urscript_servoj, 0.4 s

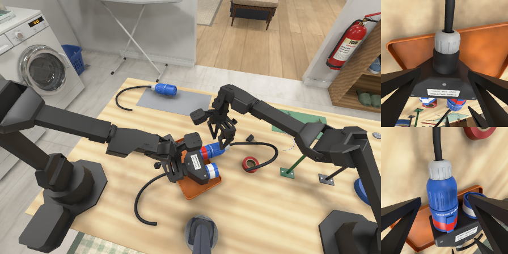R joints 56 46 48 16 97 -62, 305 -10 880, -33 0 -94, -83 -47 30, 66. L joints 76 1 122 -14 36 24, 186 100 876, 23 -31 -92, 87 48 6, 66. Camera -87 15 1461, 60 12 -79, 20 -98 0
servoj([0.9745, 0.8050, 0.8339, 0.2787, 1.6976, -1.0743]) # right
rq_move(0) # right
servoj([1.3181, 0.0165, 2.1296, -0.2498, 0.6364, 0.4154]) # left
rq_move(1) # left

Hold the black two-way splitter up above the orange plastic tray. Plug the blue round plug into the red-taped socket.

servoj([0.9887, 0.7964, 0.9583, 0.2913, 1.5831, -1.1003]) # right
servoj([1.3116, 0.1012, 2.1543, -0.2847, 0.5327, 0.4600]) # left
rq_move(2) # left
